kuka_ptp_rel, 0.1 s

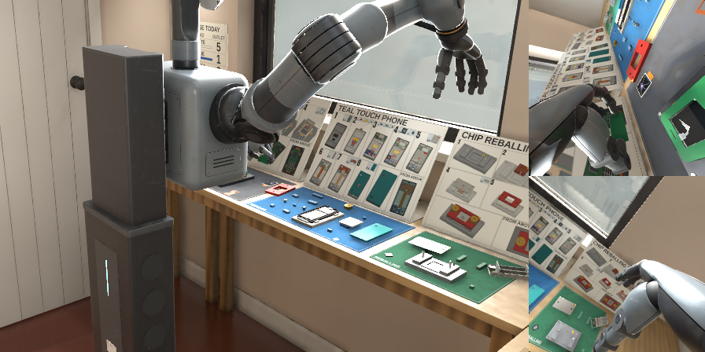R joints 52 132 -32 118 121 -62 18, 466 -421 437, 1 0 -100, 100 0 1, 96, tips 17 -13 122, 29 106 123, 6 107 125, -18 107 121. L joints 34 84 -52 100 125 -24 -97, 609 348 62, 60 5 -80, -20 98 -9, 27, tips 17 -16 108, 27 -76 109, 6 -44 67, -13 -42 60. Torso joints 644. Base. Camera -720 -1128 667, 63 70 -32, 75 -66 3

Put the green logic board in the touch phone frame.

R: PTP_REL {A1 0.01, A2 0.15, A3 -0.24, A4 0.22, A5 0.01, A6 0.30, A7 -0.01}
L: PTP_REL {A1 -0.06, A2 2.51, A3 -2.15, A4 4.48, A5 -0.78, A6 5.54, A7 -0.02}
L: GRIP(12.4)
SET_torso({t1 1.5})
